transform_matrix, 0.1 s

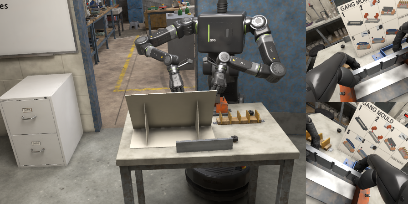R 465 -136 116, -7 17 -98, 94 35 0, 9, tips 15 35 124, 24 58 126, 5 58 125, -10 43 55, -22 42 51. L 408 17 115, 12 -32 -94, -94 -34 0, 9, tips 16 -35 124, 24 -59 126, 7 -59 125, -10 -42 56, -22 -42 51. Base. Camera 1926 311 765, -84 -36 -40, -37 93 -7
right matrix: -0.342 0.937 -0.065 0.465 0.922 0.349 0.168 -0.136 0.180 -0.002 -0.984 0.116; gripper: 0.009; thumb: 0.015 0.035 0.124; index: 0.024 0.058 0.126; middle: 0.005 0.058 0.125; ring: -0.010 0.043 0.055; little: -0.022 0.042 0.051
left matrix: 0.322 -0.940 0.116 0.408 -0.884 -0.342 -0.319 0.017 0.339 0.000 -0.941 0.115; gripper: 0.009; thumb: 0.016 -0.035 0.124; index: 0.024 -0.059 0.126; middle: 0.007 -0.059 0.125; ring: -0.010 -0.042 0.056; little: -0.022 -0.042 0.051
base: 0.000 0.000 0.000

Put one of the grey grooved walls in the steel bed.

right matrix: -0.342 0.938 -0.065 0.464 0.922 0.348 0.169 -0.135 0.181 -0.002 -0.984 0.112; gripper: 0.000; thumb: 0.021 0.068 0.108; index: 0.021 0.041 0.118; middle: 0.005 0.043 0.118; little: -0.021 0.041 0.051
left matrix: 0.320 -0.940 0.116 0.408 -0.884 -0.340 -0.320 0.018 0.341 -0.001 -0.940 0.111; gripper: 0.000; thumb: 0.019 -0.067 0.108; index: 0.020 -0.040 0.118; middle: 0.005 -0.043 0.117; ring: -0.010 -0.043 0.055; little: -0.021 -0.041 0.052
